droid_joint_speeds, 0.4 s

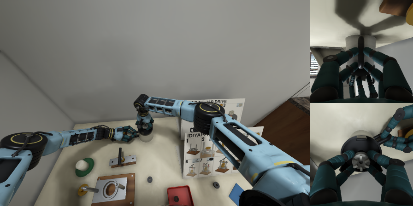R joints 72 2 -94 59 -104 77 168, 510 20 137, 0 0 -100, 33 94 0, 24, tips 19 -21 130, 19 20 130, -19 19 130, -19 -21 130. L joints 66 35 -123 63 14 40 -44, 496 106 66, 15 -85 -50, 98 17 0, 6, tips 19 10 130, 19 -12 130, -19 -12 130, -19 11 130. Torso joints 813. Base. Head -6 46. Camera 136 -7 734, 69 -7 -72, -10 -99 0

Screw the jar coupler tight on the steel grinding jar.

[0.01, 0.00, 0.00, 0.01, 0.01, 0.01, -0.14, 0.66, 0.000, -0.001, 0.003, 0.000, 0.001, 0.003, 0.000, 0.001, 0.003, 0.000, 0.001, 0.003, 0.00, 0.00, 0.00, 0.00, 0.00, 0.00, 0.00, 1.00, 0.000, 0.000, 0.000, 0.000, 0.000, 0.000, 0.000, 0.000, 0.000, 0.000, 0.000, 0.000, 0.000, 0.000, 0.000, 0.000, 0.00, 0.00]
